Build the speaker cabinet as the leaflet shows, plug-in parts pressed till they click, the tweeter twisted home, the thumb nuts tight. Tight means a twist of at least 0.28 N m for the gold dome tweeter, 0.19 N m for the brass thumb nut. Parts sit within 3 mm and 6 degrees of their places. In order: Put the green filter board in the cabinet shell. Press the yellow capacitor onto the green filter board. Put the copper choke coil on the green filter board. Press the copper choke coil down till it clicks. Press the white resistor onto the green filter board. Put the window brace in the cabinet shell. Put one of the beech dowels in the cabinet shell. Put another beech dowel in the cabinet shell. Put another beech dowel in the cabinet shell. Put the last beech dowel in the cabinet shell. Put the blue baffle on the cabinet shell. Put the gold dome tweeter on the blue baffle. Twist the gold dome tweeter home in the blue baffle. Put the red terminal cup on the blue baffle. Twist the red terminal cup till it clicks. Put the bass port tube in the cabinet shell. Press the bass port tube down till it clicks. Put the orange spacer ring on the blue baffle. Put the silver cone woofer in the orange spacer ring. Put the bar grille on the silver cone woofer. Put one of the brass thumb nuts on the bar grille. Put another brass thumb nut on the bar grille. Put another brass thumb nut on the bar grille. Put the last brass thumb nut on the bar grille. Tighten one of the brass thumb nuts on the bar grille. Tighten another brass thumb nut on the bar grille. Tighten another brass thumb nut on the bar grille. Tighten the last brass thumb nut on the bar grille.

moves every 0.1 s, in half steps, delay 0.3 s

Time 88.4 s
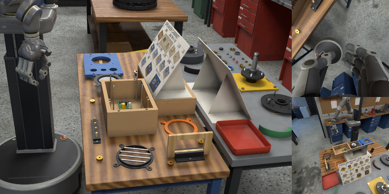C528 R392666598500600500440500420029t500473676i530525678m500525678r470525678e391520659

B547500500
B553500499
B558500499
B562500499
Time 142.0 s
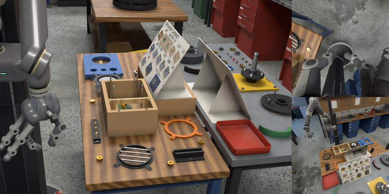C528 R430667483500600501419500442022t500476676i530624657m500522678r470625657e412519541

B439500500
B436500501
B436500501
B438500501
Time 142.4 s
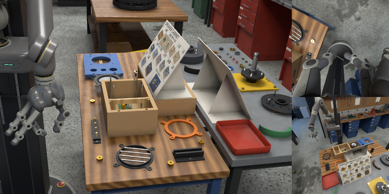C528 R429667501500600501419500442022t500476676i530624657m500522678r470625657e411519562

B441500500
B446500500
B454500500
B464500500
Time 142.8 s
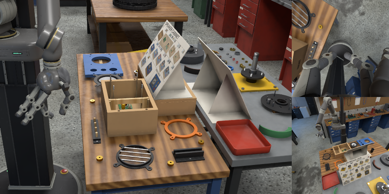C528 R428667534500600500419500441022t500476676i530624657m500522678r470625657e410519591

B474500500
B485500500
B495500501
B500500505
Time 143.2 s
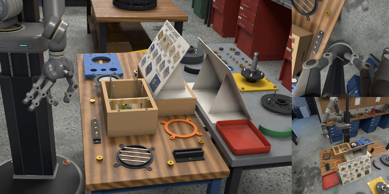C528 R427666555500600500419500441022t500476676i530624657m500522678r470625657e409519612

B501500511
B500500519
B500500526
B500500532
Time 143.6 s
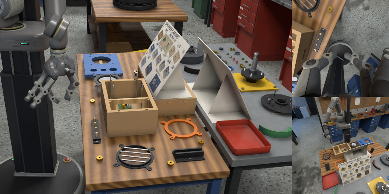C528 R427667558500600500419500441022t500476676i530624657m500522678r470625657e409519616

B500500537
R500500500 B500500543
B500500549
R501500502 B500500554
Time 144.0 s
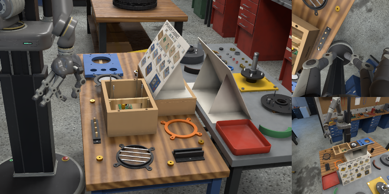C528 R435667564500600500424500435022t500476676i530624657m500522678r470625657e411519620

B500500558
B500500563
B500500568
R501500502 B500500572
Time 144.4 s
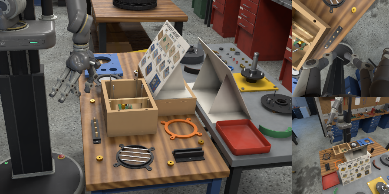C528 R447667577500600500434500425022t500476676i530624657m500522678r470625657e416519629

B500500574
B500500577
B500500579
B500500581
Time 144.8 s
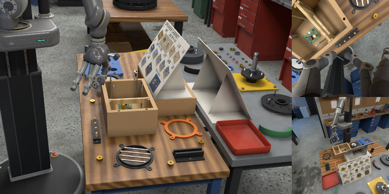C528 R460667598500600500451500413022t500476676i530624657m500522678r470625657e419519642

B500500582
B500500583
B500500583
B500500582
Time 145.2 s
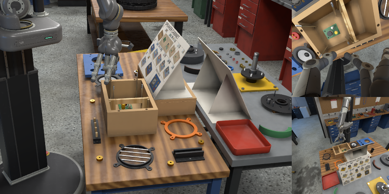C528 R470667625500600500474500403022t500476676i530624657m500522678r470625657e420519658

B500500581
B500500579
B500500578
B500500575
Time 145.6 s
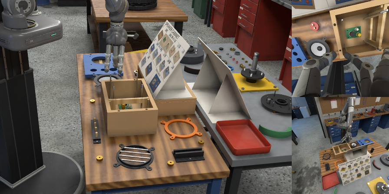C528 R474667652500600500496500400022t500476676i530624657m500522678r470625657e416519675

B500500572
B500500568
B500500564
B500500559
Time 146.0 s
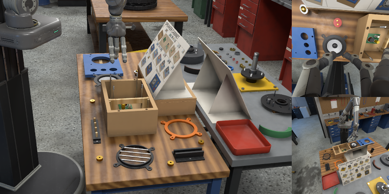C528 R470667681500600500521500402022t500476676i530624657m500522678r470625657e409519689

B500500555
B500500549
B500500544
R501498498 B500500538
